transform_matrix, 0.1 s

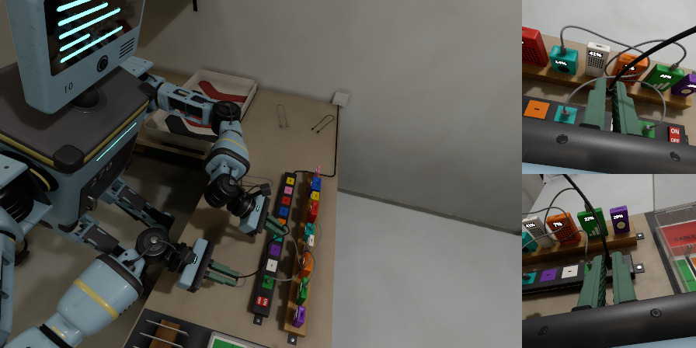R 574 -216 142, 93 4 -37, 4 -100 0, 9. L 666 -60 157, 83 0 -56, 0 -100 0, 9. Base. Camera 639 -422 767, -10 67 -73, 97 24 9
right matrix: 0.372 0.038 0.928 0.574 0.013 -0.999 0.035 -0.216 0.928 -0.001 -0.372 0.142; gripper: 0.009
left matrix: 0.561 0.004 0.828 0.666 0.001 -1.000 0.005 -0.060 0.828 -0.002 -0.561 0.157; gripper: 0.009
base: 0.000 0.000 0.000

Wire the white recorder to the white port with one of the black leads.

right matrix: 0.351 0.009 0.936 0.578 0.003 -1.000 0.008 -0.223 0.936 -0.001 -0.351 0.130; gripper: 0.000
left matrix: 0.560 0.011 0.828 0.668 -0.003 -1.000 0.015 -0.059 0.828 -0.011 -0.560 0.160; gripper: 0.000
